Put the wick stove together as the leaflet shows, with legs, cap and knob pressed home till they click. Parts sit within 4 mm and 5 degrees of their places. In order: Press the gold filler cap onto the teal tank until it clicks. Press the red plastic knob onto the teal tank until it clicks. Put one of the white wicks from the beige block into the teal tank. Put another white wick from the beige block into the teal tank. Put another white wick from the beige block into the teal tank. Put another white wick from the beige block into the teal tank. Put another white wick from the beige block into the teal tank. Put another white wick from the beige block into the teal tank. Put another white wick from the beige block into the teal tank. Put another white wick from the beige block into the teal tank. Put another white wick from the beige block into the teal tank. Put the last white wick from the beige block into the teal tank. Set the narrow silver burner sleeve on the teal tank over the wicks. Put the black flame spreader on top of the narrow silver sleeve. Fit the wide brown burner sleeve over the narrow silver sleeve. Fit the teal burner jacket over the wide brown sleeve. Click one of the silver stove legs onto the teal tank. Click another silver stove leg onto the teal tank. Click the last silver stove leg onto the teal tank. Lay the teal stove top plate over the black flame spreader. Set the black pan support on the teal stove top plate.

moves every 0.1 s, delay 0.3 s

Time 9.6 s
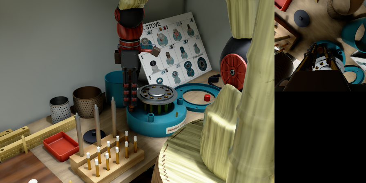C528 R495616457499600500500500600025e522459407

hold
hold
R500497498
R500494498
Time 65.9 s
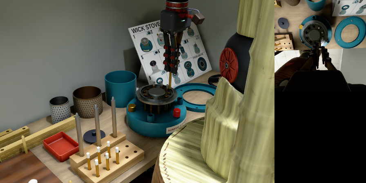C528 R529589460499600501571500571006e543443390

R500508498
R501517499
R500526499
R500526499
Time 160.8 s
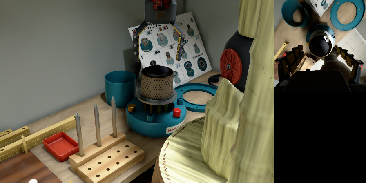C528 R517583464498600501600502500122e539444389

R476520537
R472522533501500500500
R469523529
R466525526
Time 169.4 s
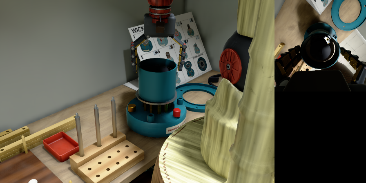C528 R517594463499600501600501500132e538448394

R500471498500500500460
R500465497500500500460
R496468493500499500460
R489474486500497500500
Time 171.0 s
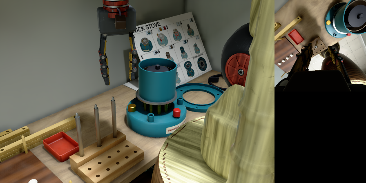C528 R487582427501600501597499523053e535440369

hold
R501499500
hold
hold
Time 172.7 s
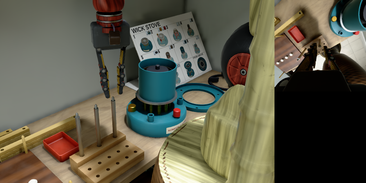C528 R484591424500600500597500526024e530442373

R501507499
R501503499500500500500
hold
hold
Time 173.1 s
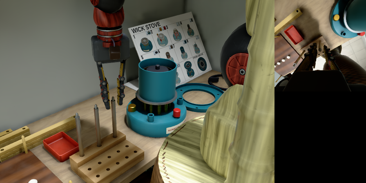C528 R484599424500600500597500526024e526445378

hold
hold
hold
hold
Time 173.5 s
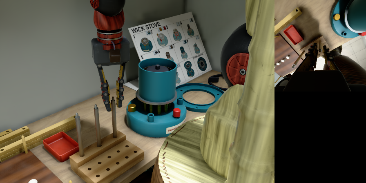C528 R484600424500600500597500526016e525446379

R502486500
R502474500
R502466499
R503464499
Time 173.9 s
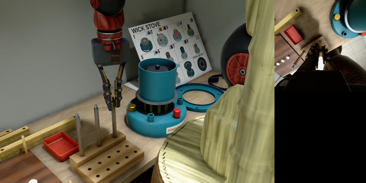C528 R484600424500600500597500526009e525446379

R510462500
R520461500
R530461501
R537462503
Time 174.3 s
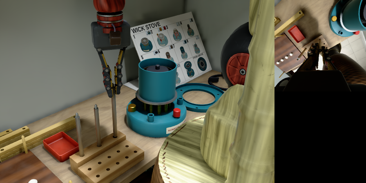C528 R485587423500600500597500526009e532441371

R540463506
R540465509
R540467513
R540468517
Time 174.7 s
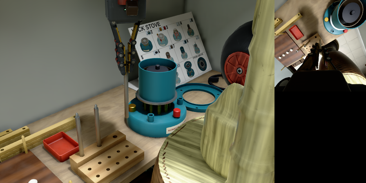C528 R496571424499600500597501526009e545436358

R539469522
R538471525
R536473530
R535476535
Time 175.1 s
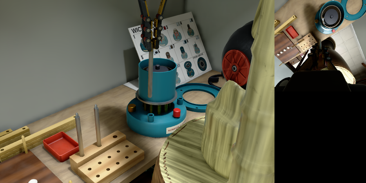C528 R512557429499600500597502526009e551434348

R531480540
R527485544
R523492546
R518499546
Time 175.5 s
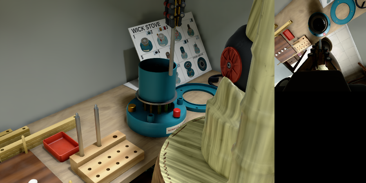C528 R527546442499600499597501526009e550433350

R512509537
R506518526
R503528512
R501536503
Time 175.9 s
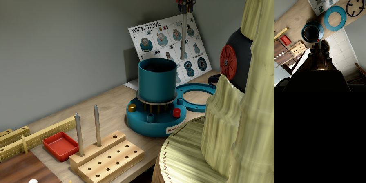C528 R537542461499600499597501526009e548434366

R500543499
R500543499
R500535499
R500524499
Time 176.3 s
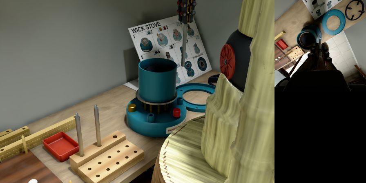C528 R538554469500600499597501526009e548436376

R500511498
hold
hold
hold
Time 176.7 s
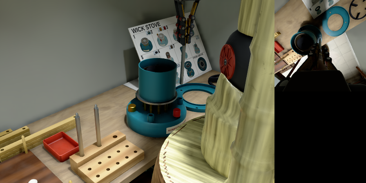C528 R538570469500600499597500526009e547440384

hold
hold
R500499498
R500498497
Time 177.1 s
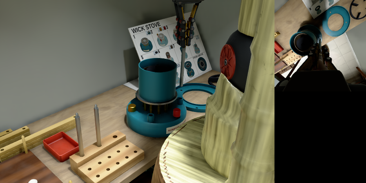C528 R538570468500600500597500526009e547440384

R500498497
hold
hold
R500509498
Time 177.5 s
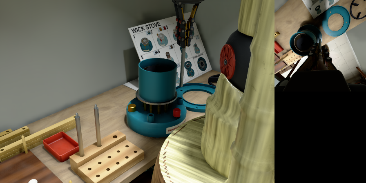C528 R538571468500600500597500526009e547440384

R500519498
R500523498
R500519499
R500515498
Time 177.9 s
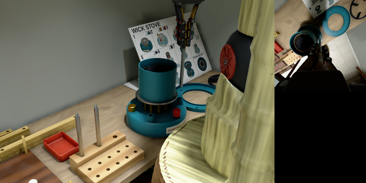C528 R538572468500600500597500526009e547440385

R500510498
R501508498
R501509499
R500511499
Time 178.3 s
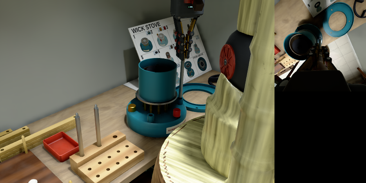C528 R538582468500600499597500526009e546443390

R500511499
R500510498
R500511498
hold
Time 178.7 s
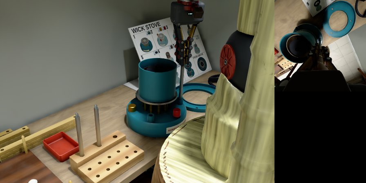C528 R538586468500600500597500526009e546445393

hold
R500507497
R500503497
hold
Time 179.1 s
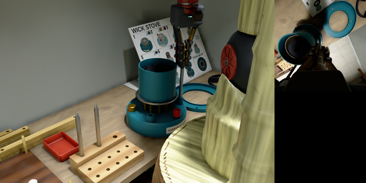C528 R538588468500600500597500526009e546446395

hold
R500499497
R500496497
hold
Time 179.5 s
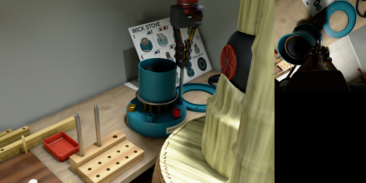C528 R538588468500600500597500526009e546446394

hold
hold
R500497498
R500498498500499500510
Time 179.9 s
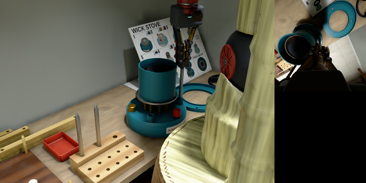C528 R538588468500600500597500526009e546445394

R500498498500499500509
R500498498500500500500
hold
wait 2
R501497499
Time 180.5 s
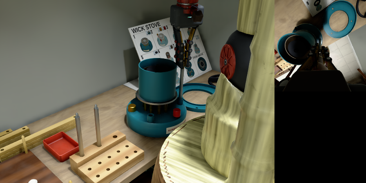C528 R538588468500600500597500526011e546445394

R500486499
R500474498500500500506
R498467497
R495469494
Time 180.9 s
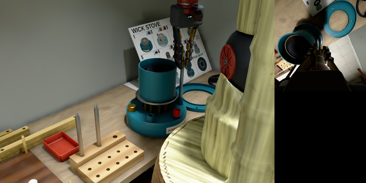C528 R538588468500600500597500526018e546445394

R484475485
R473483475
R464491468
R459496464
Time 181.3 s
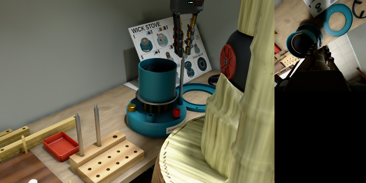C528 R537576467500600500597500526021e546441386

R457501462
R457504462
R458506462
R458507462
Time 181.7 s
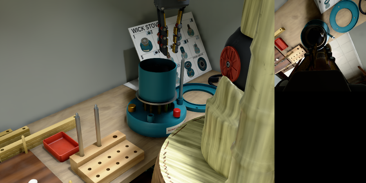C528 R523572455501600500597499526024e544438375

R458508463
R458510463
R458511463
R459513464
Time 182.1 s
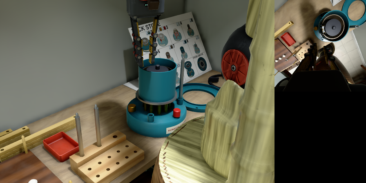C528 R507574441501600501597498526024e541437368

R461515465
R464515468
R473515476
R484514485
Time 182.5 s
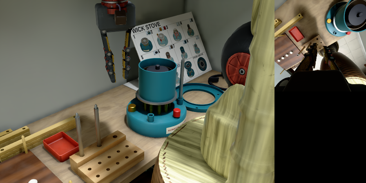C528 R486579423502600501597498526024e536438367

R494508493
hold
hold
hold
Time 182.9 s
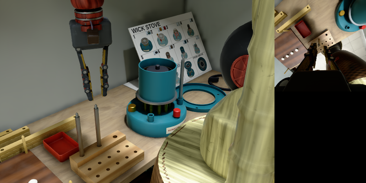C528 R474586413502600501597498526024e529440368

hold
hold
R501499501
R502499502
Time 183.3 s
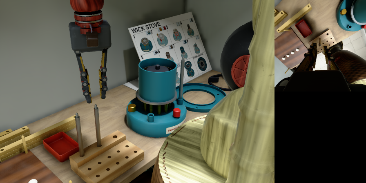C528 R474587412501600500597499526024e529441368

hold
hold
hold
R501507500500501501500
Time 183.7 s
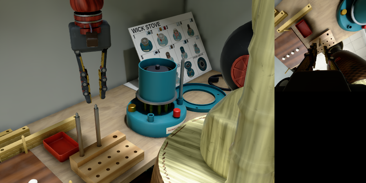C528 R474587413501600500597499526024e529441368

R501516501
R501521501
R501520501
R502517500
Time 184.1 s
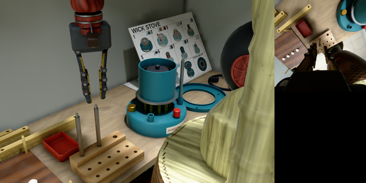C528 R474587413500600500597500526024e528441369

R502514499500500500476
R502508499
R501502500
hold
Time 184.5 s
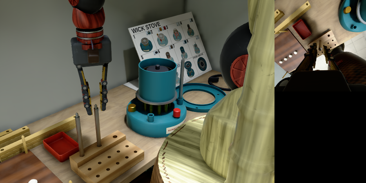C528 R473597413500600500597500525024e523444374

R502499500
hold
hold
hold
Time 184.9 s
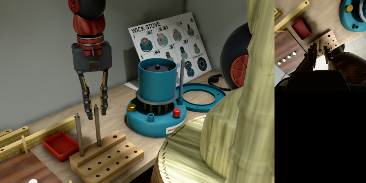C528 R473600413500600500597500525022e521446375

hold
hold
hold
hold
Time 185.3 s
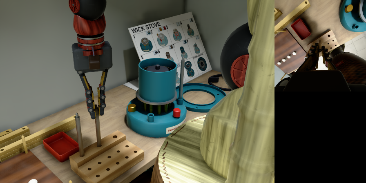C528 R474600413500600500597500525009e521446375

R502498500
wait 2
R501487500
R501475500
R502466499
R502464501
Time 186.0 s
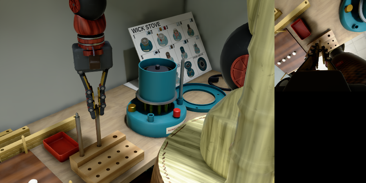C528 R474600413500600500597500525009e521446375

R501466510
R501470521
R502474534
R506477544
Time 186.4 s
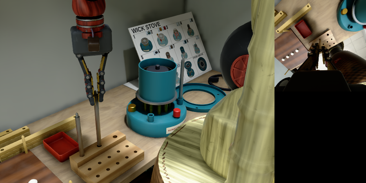C528 R474589413500600500597500525009e529441368

R510481548
R513484548
R516486548
R519488547
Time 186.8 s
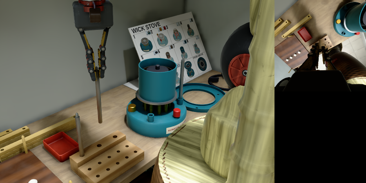C528 R474576426500600499597501525009e531439370

R522490547
R524491546
R527493544
R530494542
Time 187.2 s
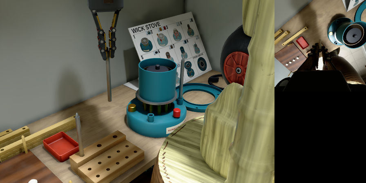C528 R479571445499600499597501525009e531440379

R531497538
R530500532
R523505522502499499500
R514507512
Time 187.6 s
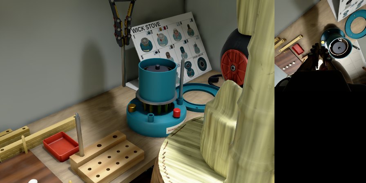C528 R491568467499600499597501525009e532442388

R506504504
hold
R500498498500500500500
hold
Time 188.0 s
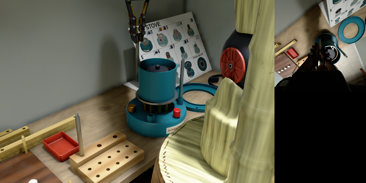C528 R501570478500600500597501526009e534445395

R501500499
R501510498
R500519497
R500523498
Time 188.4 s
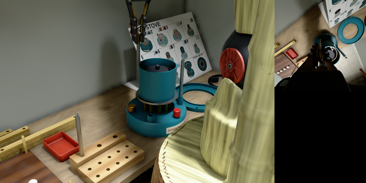C528 R502570478500600500597500526009e534445395

R500520499
R500514498
R500509498
R500508498
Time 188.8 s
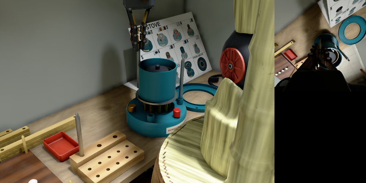C528 R502578478500600500597500526009e532447398

R501510498
R500511499
R500510499
R500510498
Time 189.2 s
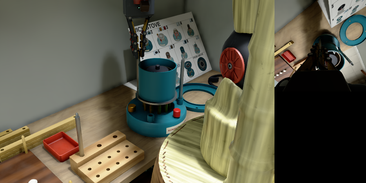C528 R502583478500600500597500526009e531449401

R501511497
R501511497
hold
R501507497
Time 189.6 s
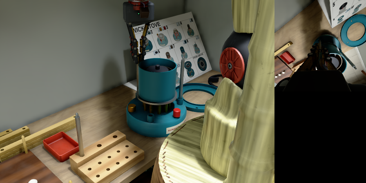C528 R502587478500600500597500526009e531451403

R501504497
hold
hold
R501500497
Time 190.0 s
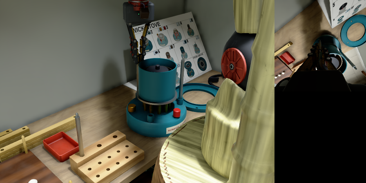C528 R502588478500600501597500526009e530451403

R501497497
R501496497
hold
hold
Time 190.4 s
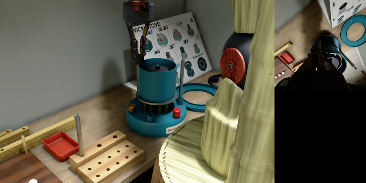C528 R502588478500600500597500526009e530451403

R501497497
R501498497500500500510
R501499497500500500509
hold
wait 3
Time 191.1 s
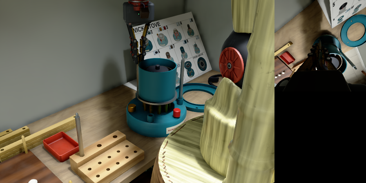C528 R502588478500600500597500526009e531451402

R500496499
R500485499
R500473499500500500506
R499468497
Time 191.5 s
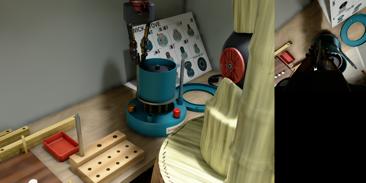C528 R502588478500600500597500526018e531451402

R497470492
R490475480
R483483466500499500500
R478491456500498500500
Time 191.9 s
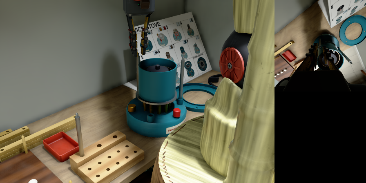C528 R502579477500600500597500526018e532447398

R476496451
R475501449499499500500
R475504449499498500500
R474506450499498501500
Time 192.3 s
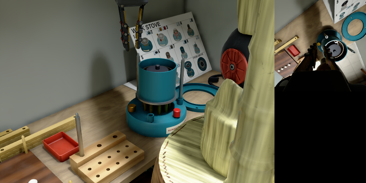C528 R497572468500600501596500527024e533442387

R475507450499498501500
R476508450
R476509450499499501500
R475510451499498501500
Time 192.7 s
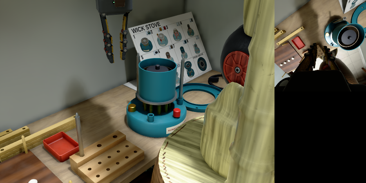C528 R484573443500600501596499529024e533440376

R475512451
R477514453498499501500
R479515458498498501500
R485515469
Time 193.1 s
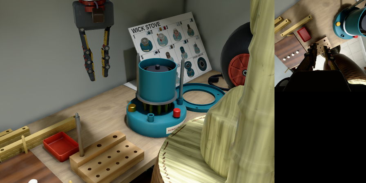C528 R473578422500600501595499532024e531439368

R492513481
R497508492
R500502498
hold
